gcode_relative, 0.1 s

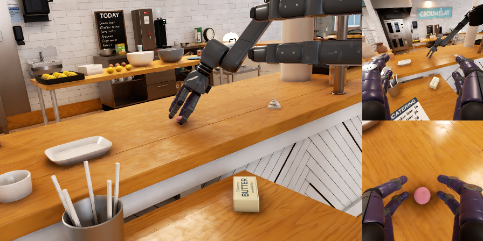R 292 -692 955, 47 -33 -82, -57 -82 0, 69, tips 22 -44 176, 22 44 176, -22 45 176, -22 -45 176. L 560 40 1242, -25 -97 -7, -96 25 -13, 151, tips 22 88 176, 22 -88 176, -22 -88 176, -22 88 176. Camera 925 255 1268, -54 -79 -29, -81 58 -8

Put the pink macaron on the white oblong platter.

T1 G91 G1 X0.0 Y0.0 Z0.0 A0.0 B0.0 C0.0 S70.1
